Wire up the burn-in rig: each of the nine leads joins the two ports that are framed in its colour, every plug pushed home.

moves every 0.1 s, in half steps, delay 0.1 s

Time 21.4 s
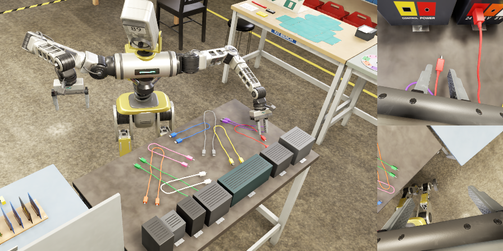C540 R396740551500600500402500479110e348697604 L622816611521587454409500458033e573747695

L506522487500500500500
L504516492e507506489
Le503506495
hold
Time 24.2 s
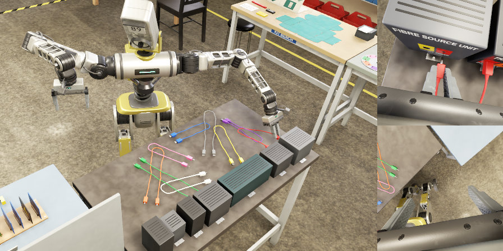C540 R396740551500600500402500479110e348697604 L638809600533586462425500434015e584743680

L515500482
L516500484
L517498482
L522500476
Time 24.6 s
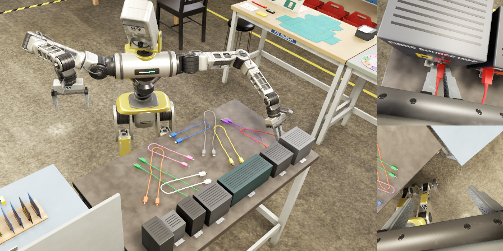C540 R395740551500600500402500479110e348697604 L641810597533587462425500434015e586742676

L520500479
L517500482
L513500487
L506500494
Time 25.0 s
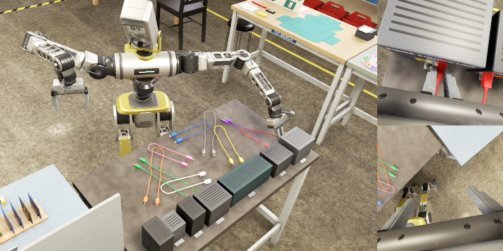C540 R395740551500600500402500479110e348697604 L642809595532587463425500434015e588741674

L503500497
L498500501497500497500
L498500501
hold
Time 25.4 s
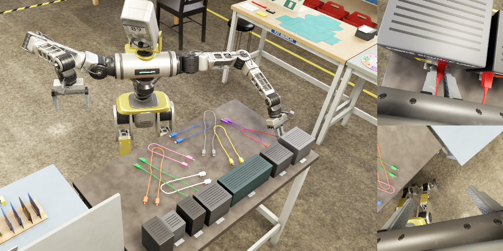C540 R396740551500600500402500479110e348697604 L642810595533586462425500434015e587741675

hold
L498500501500500500511
Le497510503
hold
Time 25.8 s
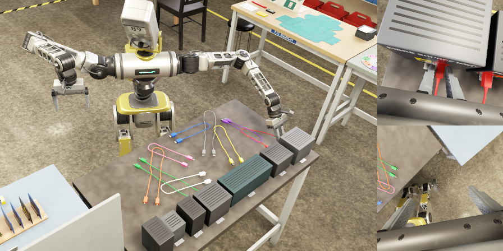C540 R396740551500600500402500479110e348697604 L642810595533586462425500434026e587741675

hold
L496492506
L487474511
L465460507500502500500
